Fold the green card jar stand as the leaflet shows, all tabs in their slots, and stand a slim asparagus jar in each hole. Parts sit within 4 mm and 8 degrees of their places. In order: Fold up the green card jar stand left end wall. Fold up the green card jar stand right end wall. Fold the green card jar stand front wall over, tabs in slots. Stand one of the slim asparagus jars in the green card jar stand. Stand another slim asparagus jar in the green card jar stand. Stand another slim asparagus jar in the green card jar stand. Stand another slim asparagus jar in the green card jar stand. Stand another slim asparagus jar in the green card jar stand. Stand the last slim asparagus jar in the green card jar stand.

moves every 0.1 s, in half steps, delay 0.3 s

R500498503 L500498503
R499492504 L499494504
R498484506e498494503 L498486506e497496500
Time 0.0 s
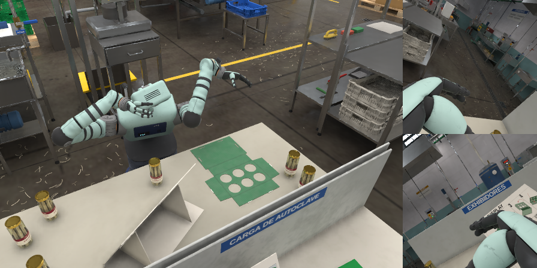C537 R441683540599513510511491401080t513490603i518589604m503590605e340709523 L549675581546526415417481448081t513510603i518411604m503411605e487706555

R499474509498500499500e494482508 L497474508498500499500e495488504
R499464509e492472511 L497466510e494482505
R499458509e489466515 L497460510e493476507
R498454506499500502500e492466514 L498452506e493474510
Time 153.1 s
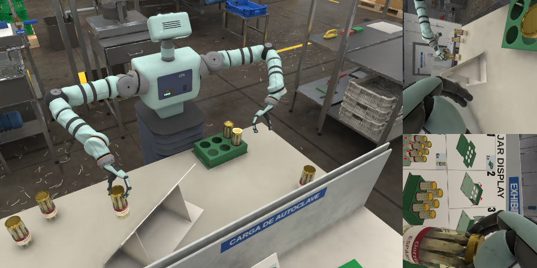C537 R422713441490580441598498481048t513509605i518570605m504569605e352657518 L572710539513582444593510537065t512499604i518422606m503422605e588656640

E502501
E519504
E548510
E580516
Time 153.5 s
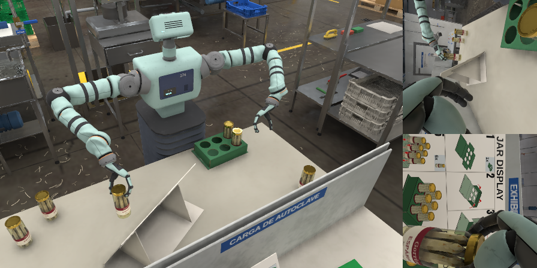C537 R423713442490580441598498481048t513509605i518570605m504569605e352657518 L572710539513582444593510537065t512499604i518422606m503422605e588656640

E601521
E603521
E584517
E552511
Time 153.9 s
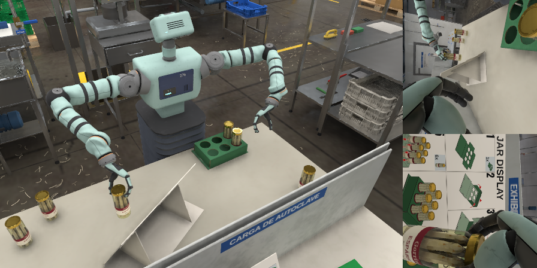C537 R423713442490580441598498481048t513509605i518570605m504569605e352657518 L572710539513582444593510537065t512499604i518422606m503422605e588656640

hold
hold
hold
hold
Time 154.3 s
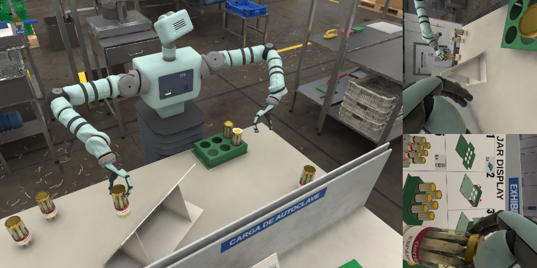C537 R422713442490580441598498481048t513509605i518570605m504569605e352656518 L572710539513582444593510537065t512499604i518422606m503422605e588656640

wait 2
R535480530501488502500
R572464554499476503500
R582458562499474503500
R582460562500472504500
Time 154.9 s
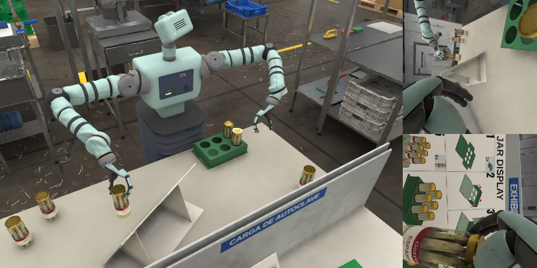C537 R423713442490580441598498481048t513509605i518570605m504569605e352657518 L572710539513582444593510537065t512499604i518422606m503422605e588656640

R582460562500472504500
R582460562501472502500
R581460560501472502500
R582460559502472503500
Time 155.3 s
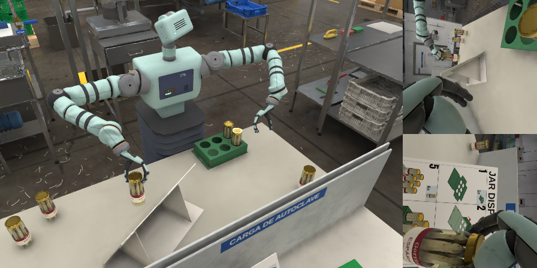C537 R439706454499580439600501500048t513509605i518570605m504569605e354657515 L572710539513582444593510537065t512499604i518422606m503422605e588656640

R582460559502472503500
R581462560499472503500
R579464561499472503500
R577468565501472502500
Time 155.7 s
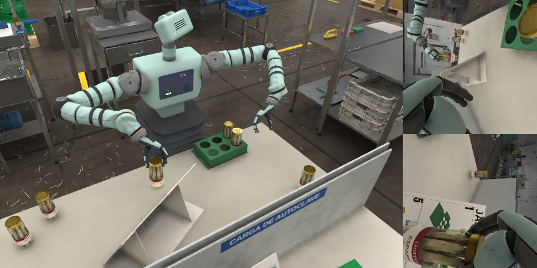C537 R457698467509580441598504521048t513509605i518570605m504569605e361663507 L572710539513582444593510537065t512499604i518422606m503422605e588656640

R570480569501472502500
R563496574502474503500
R557512580502474503500
R551522584501472502500
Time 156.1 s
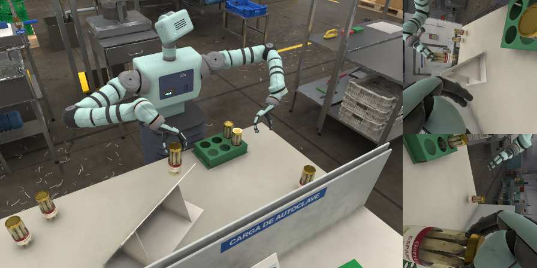C537 R475691481519581444591507541048t513509605i518570605m504569605e375666498 L573710539513582444593510537065t512499604i518422606m503422605e588656640

R549528585501472502500
R547530586499472503500
R548530588499472503500
R548530588502472503500
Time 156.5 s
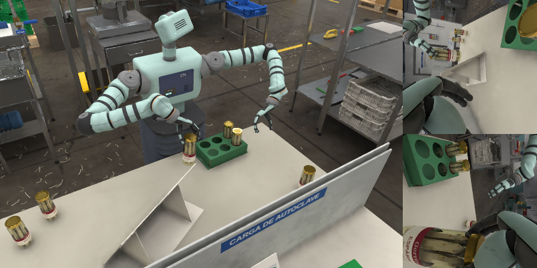C537 R489694499528582450580509559048t513509605i518570605m504569605e390670492 L573710539513582444593510537065t512499604i518422606m503422605e588656640

R547530586502472503500
R547530586501474502500e583538504
R546530587501474502500e583542512
R545530583502474503500e581532515
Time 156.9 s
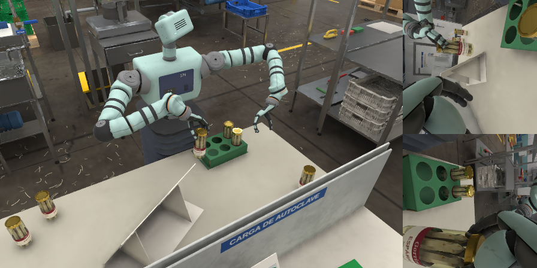C537 R500702518536583457566511575048t513509605i518570605m504569605e406677489 L573710539513582444593510537065t512499604i518422606m503422605e588656640

R539530573501476502500
R529530557501482502500
R518532536501488502500
R507532519500494500500
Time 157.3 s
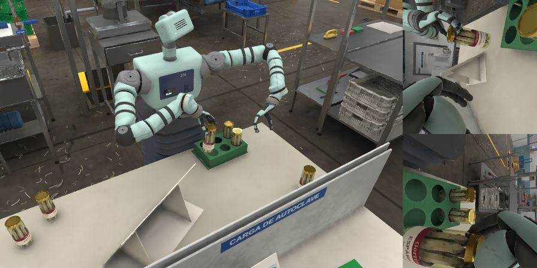C537 R511710537541584465549512586048t513509605i518570605m504569605e425685492 L573710539513582444593510537065t512499604i518422606m503422605e588656640

R499518510
hold
hold
R497494499
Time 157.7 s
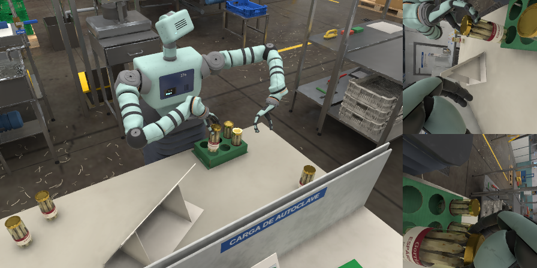C537 R516719547543585469540513591048t513509605i518570605m503569605e433690496 L573710539513582444592510537065t512499604i518422606m503422605e588656640

hold
R496500500
R494504502
R494506502
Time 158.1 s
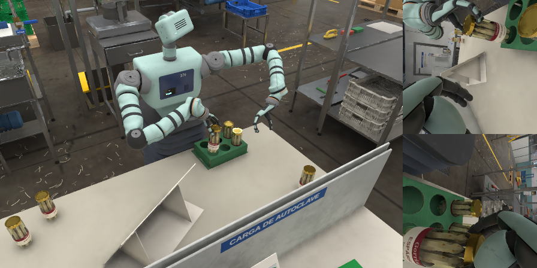C537 R516719547544585469540513591048t513509605i518570605m503569605e432691496 L573710539513582444593510537065t512499604i518422606m503422605e588656640

R496506500
R497506502
R498504504
R502500506
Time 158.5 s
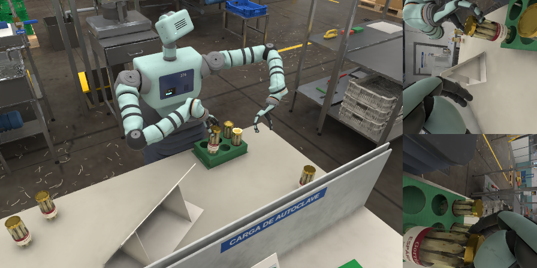C537 R516721547544584469540512591048t513509605i518570605m503569605e432692496 L573710539513582444593510537065t512499604i518422606m503422605e588656640

R505498508
R504498507
R499502503
R494504502
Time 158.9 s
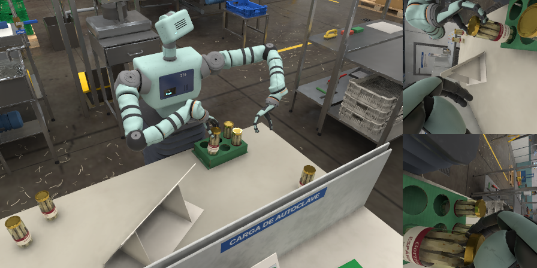C537 R516723547544585469540512591048t513509605i518570605m503569605e432694497 L573710539513582444593510537065t512499604i518422606m503422605e588656640

R493504500
hold
R496498500
hold
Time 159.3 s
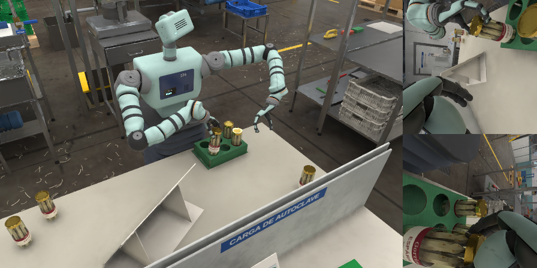C537 R517724548544585469540513591048t513509605i518570605m503569605e433695497 L573710539513582444593510537065t512499604i518422606m503422605e588656640

hold
hold
hold
hold
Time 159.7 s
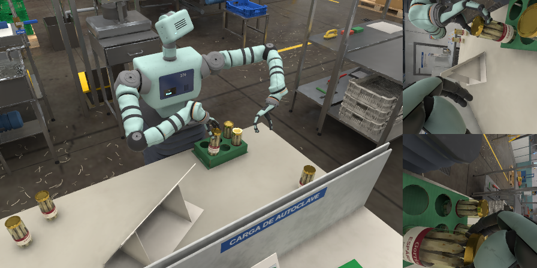C537 R517725548544585469540512591048t513509605i518570605m503569605e432695498 L573710539513582444593510537065t512499604i518422606m503422605e588656640

R496496500
hold
R496496500
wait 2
R490510499504500495500
R483528496510500489500e453548515
R481534493511498488500
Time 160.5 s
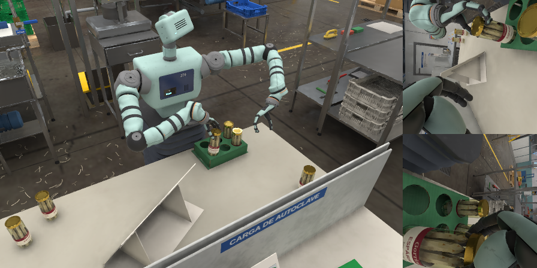C537 R516725547544585469540512591048t513509605i518570605m503569605e432695498 L573710539513582444593510537065t512499604i518422606m503422605e588656640

R483534492510500489500
R491528496507500493500
R494520499504500495500
R496514500
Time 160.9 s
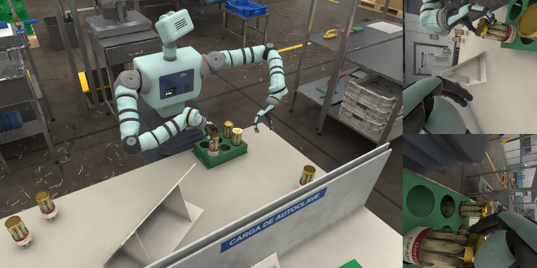C537 R514731546549584475540505592048t513509605i518570605m503569605e424703500 L573710539513582444593510537065t512499604i518422606m503422605e588656640

R497506502i498482498m502489498
hold
R497496502
hold
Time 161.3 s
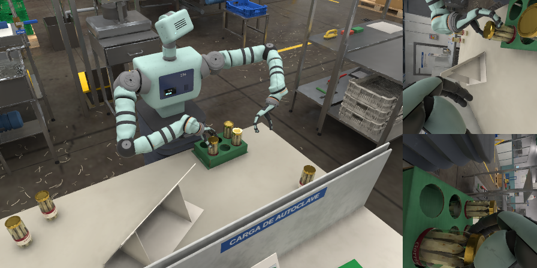C537 R513737546552582478540500592048t513509605i518570605m504569605e418708502 L573710539513582444593510537065t512499604i518422606m503422605e588656640

hold
R497500502t501521496i499486498m500492498
R497502502t500507500i500495500m500497500
Rt501500500i500501500m500501500
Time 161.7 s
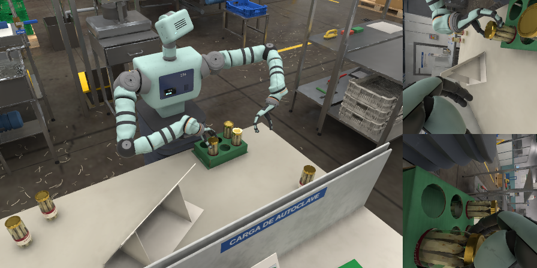C537 R513738546552582478540500592048t513509605i517570606m505569605e418708502 L573710539513582444593510537065t512499604i518422606m503422605e588656640

Rt501499500i500502500m501502500
R497500499t501499500i500503500m501503500
Rt501499500i500503500m500503500
Rt500494500i500506500m500505500
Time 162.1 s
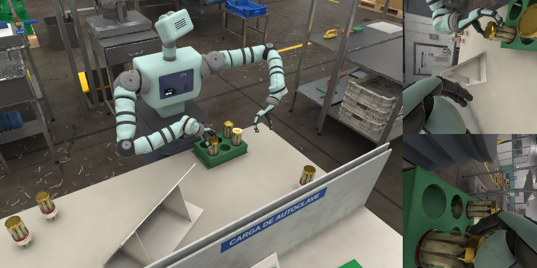C537 R513738546552582478540500592051t513506605i517571606m505570605e418709503 L573710539513582444593510537065t512499604i518422606m503422605e588656640

Rt500494500i501506500m499506500
Rt500496500i501504500
R497492502i501501500m499503500 L502498496500498500500t500503500i500497500m500497500
R494468502m499501500 L522504472501484497500t500506500i500494500m500494500
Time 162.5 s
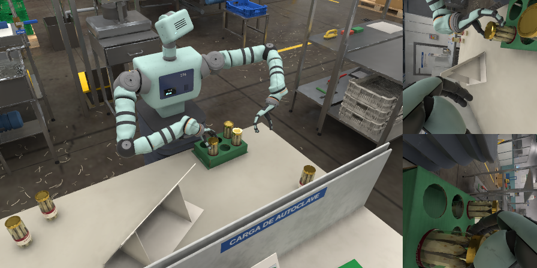C537 R513738546552582478540500592059t513503605i517575606m505574605e418709503 L573710539513582444593510537065t512499604i518422606m503422605e588656640

R488442500 L542512447500470496500t500506500
R482434490502504499500 L551512435500464496500
R476436477502508499500 L554512433501462494500
R467446459502510499500e464466480 L554512433501462494500
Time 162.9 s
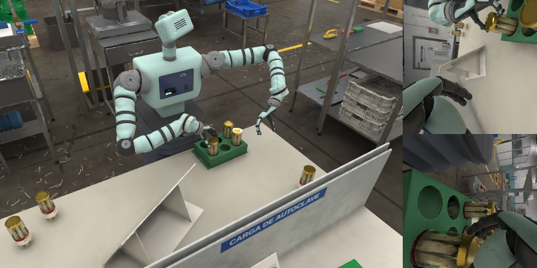C537 R513734546552582477540500591064t513501605i518578606m504578605e418707502 L577712535518582446589509544073t512503605i518418606m503418605e588657638

R459456446503514498500e443470484 L553510434501462494500
R450468432503516498500e425470490 L553510434500460493500e497490428
R446478423503516498500e416472498 L554510433498462494500e492490424
R444484419502516499500 L554512433498462494500e489500422
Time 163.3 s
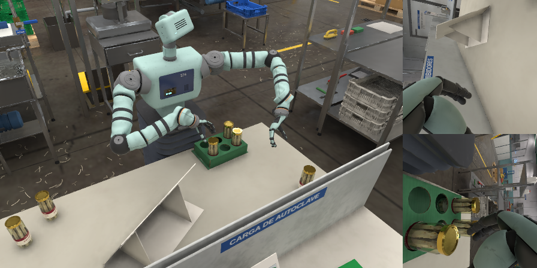C537 R507721539551582475546498589064t513501605i518578606m504578605e414699496 L590716520534582455574506567077t512505604i518416606m503416605e590659626

R444486419501516497500 L554516435500462493500
R445486421501518497500 L550524440501462494500
R445486421502518499500 L544530446500464496500
R444486419503516498500 L526520470500476496500
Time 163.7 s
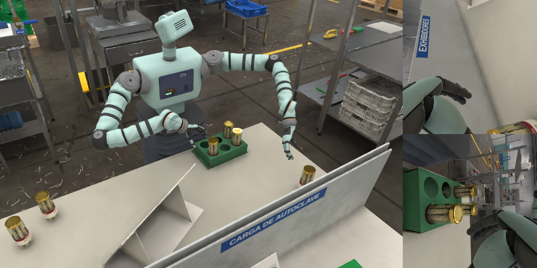C537 R496717521549582471557495582064t513500605i518578606m504578605e396692495 L603720506549581467552503585077t512505604i518416606m503416605e589659610

R444486419503516498500
R445484421502518499500 L501496502
R445484421501518497500
R447484420501516497500 L498498501499500498500
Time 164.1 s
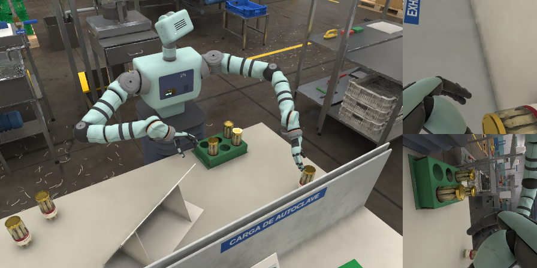C537 R484714502546582467567492574064t513500605i518578606m504578605e379684498 L612725497556580479533501594077t512505604i518416606m503416605e586664597

R450484425502516499500 L498498501
R468490454
R490496488498504501500
hold
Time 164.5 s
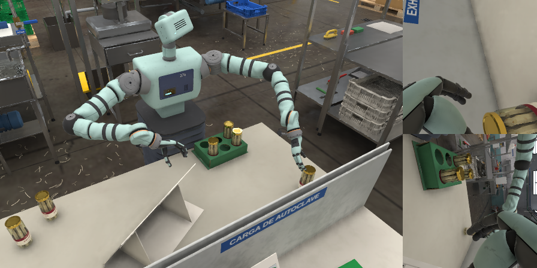C537 R473711484543582462575490565064t513500605i518578606m504578605e369678503 L612725497557580479533502594077t512505604i518416606m503416605e586665596

hold
R499496503
hold
L504508502t500495500i500504500m500505500
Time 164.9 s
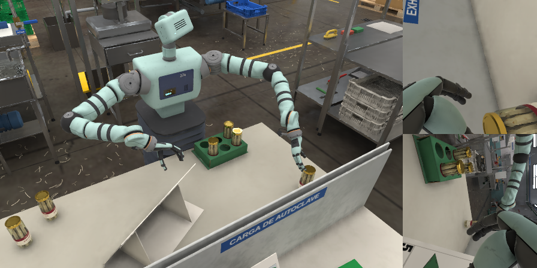C537 R470710480542582461578490562064t513500605i518578606m504578605e366676504 L612725497557580479533502594077t512505604i518416606m503416605e586665597

L515526502
L524538501
L525538498t500496500i500503500m500505500
L523536495t500496500i500503500m500505500
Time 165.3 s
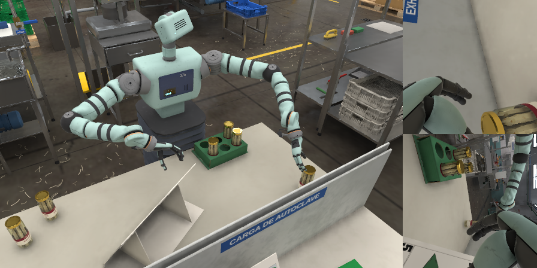C537 R470710480542582461578490562064t513500605i518578606m504578605e366676504 L613727497557580479533502594073t513503605i518418606m503418605e586665596

L521534496t500495500i500503500m500505500
L515522498t500496500i500503500m500505500
L506508498t500496500i500503500m500505500
Lt500496500i500503500m500505500
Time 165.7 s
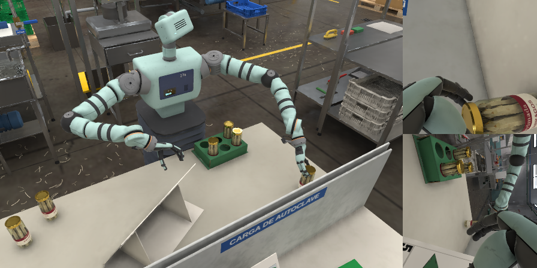C537 R470710480542582461578490562064t513500605i518578606m504578605e367676504 L618736496556580479533502594063t513498605i518422606m503424605e584671592

L498496504t500496500i500503500m500505500
Lt500496500i500503500m501500500
Lt500496500i500503500m500499500
Lt500501500i500503500
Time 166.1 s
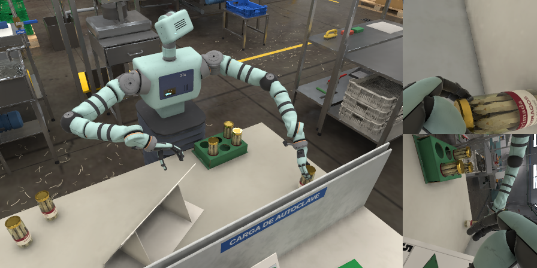C537 R470710480542582461578490562064t513500605i518578606m504578605e366676504 L620739495556580479533502594054t513494605i518426606m503429605e582674590

Lt500496500i500502500m500503500
Lt501486499i500509500m500507499
Lt502475495i500515498m500510498
Lt502473494i500517498m500510498
Lt502473494i499519498m500512498
Lt502473494i499519498
